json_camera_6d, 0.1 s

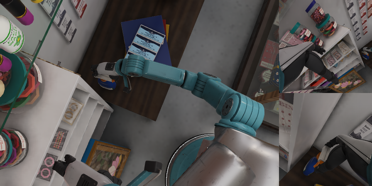R -144 -67 1327, -12 27 95, -95 -32 -3, 86, tips 15 -2 124, 21 99 126, 4 100 125. L -100 165 657, 0 13 99, 92 38 -5, 96, tips 15 12 123, 21 -106 124, 4 -106 125. Camera 1525, 0 -13 -99
{"right": {"position": [-0.144, -0.067, 1.327], "rotation": [-0.296, 0.908, -0.297, -0.947, -0.319, -0.032], "gripper": 0.086, "thumb": [0.015, -0.002, 0.124], "index": [0.021, 0.099, 0.126], "middle": [0.004, 0.100, 0.125]}, "left": {"position": [-0.100, 0.165, 0.657], "rotation": [0.381, -0.916, 0.125, 0.925, 0.377, -0.048], "gripper": 0.096, "thumb": [0.015, 0.012, 0.123], "index": [0.021, -0.106, 0.124], "middle": [0.004, -0.106, 0.125]}}

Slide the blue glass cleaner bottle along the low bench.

{"right": {"position": [-0.126, -0.060, 1.328], "rotation": [-0.393, 0.872, -0.292, -0.909, -0.416, -0.019], "gripper": 0.072, "thumb": [0.016, 0.029, 0.124], "index": [0.020, 0.082, 0.129], "middle": [0.004, 0.089, 0.125]}, "left": {"position": [-0.100, 0.165, 0.657], "rotation": [0.380, -0.916, 0.125, 0.925, 0.378, -0.047], "gripper": 0.096, "thumb": [0.015, 0.012, 0.123], "index": [0.021, -0.106, 0.124], "middle": [0.004, -0.106, 0.125]}}
